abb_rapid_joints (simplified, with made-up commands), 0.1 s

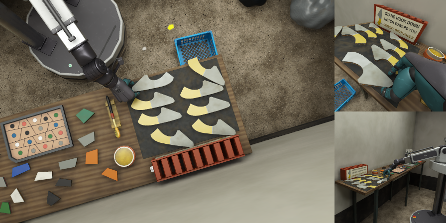R joints 30 69 53 28 -35 -6, 617 -233 825, 19 35 -92, 82 -56 -5, 18, tips 14 17 122, 15 68 123, 7 33 71, -8 28 66, -17 31 57. Torso joints 698. Base. Camera 837 -361 2144, -4 8 -100, 90 44 0
MoveAbsJ [30.2,69.2,53.2,28.2,-34.9,-5.9], v10, fine, tool0;
g_MoveTo 18.1;
Set_thumb [14.3,17.0,122.3];
Set_index [15.0,67.8,122.9];
Set_middle [7.0,32.6,71.1];
Set_ring [-7.7,28.2,66.0];
Set_little [-17.0,31.1,57.2];
Set_torso [697.8];
Set_base [0.0,0.0,0.0];

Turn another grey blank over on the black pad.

MoveAbsJ [28.3,72.3,51.5,20.4,-36.7,2.8], v400, fine, tool0;
g_MoveTo 29.3;
Set_thumb [15.3,12.0,122.3];
Set_index [15.5,79.3,122.6];
Set_middle [7.0,32.6,80.1];
Set_ring [-8.7,30.2,74.0];
Set_little [-18.0,32.1,67.2];
Set_base [0.0,-0.1,0.0];
